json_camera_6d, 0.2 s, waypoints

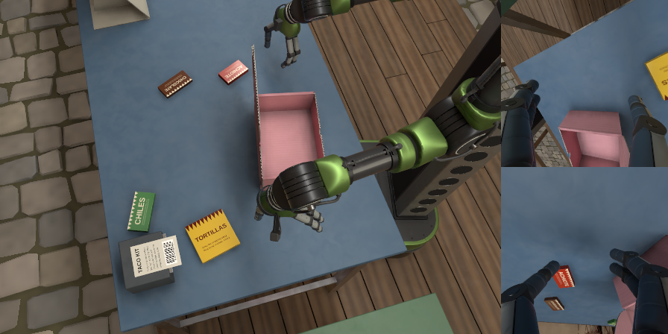R 82 -349 1296, -20 55 81, 62 71 -33, 74, tips 0 -46 145, 12 45 147, -12 45 146. L 89 125 1005, 26 43 87, -95 -7 32, 126, tips 0 75 146, 12 -74 147, -12 -74 147. Base. Camera 1105, 0 -43 -90
{"right": {"position": [0.082, -0.349, 1.296], "rotation": [0.763, -0.436, 0.478, 0.617, 0.713, -0.334], "gripper": 0.074, "thumb": [0.000, -0.046, 0.145], "index": [0.012, 0.045, 0.147], "middle": [-0.012, 0.045, 0.146]}, "left": {"position": [0.089, 0.125, 1.005], "rotation": [-0.197, 0.901, -0.386, -0.945, -0.070, 0.319], "gripper": 0.126, "thumb": [0.000, 0.075, 0.146], "index": [0.012, -0.074, 0.147], "middle": [-0.012, -0.074, 0.147]}, "base": [0.000, 0.000, 0.000]}

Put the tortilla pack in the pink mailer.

{"right": {"position": [0.082, -0.349, 1.297], "rotation": [0.763, -0.436, 0.478, 0.617, 0.713, -0.334], "gripper": 0.074, "thumb": [0.000, -0.046, 0.145], "index": [0.012, 0.046, 0.147], "middle": [-0.012, 0.045, 0.146]}, "left": {"position": [0.085, 0.137, 1.019], "rotation": [0.010, 0.946, -0.324, -0.970, 0.088, 0.227], "gripper": 0.126, "thumb": [0.000, 0.075, 0.145], "index": [0.012, -0.073, 0.147], "middle": [-0.012, -0.074, 0.147]}, "base": [0.000, 0.000, 0.000]}
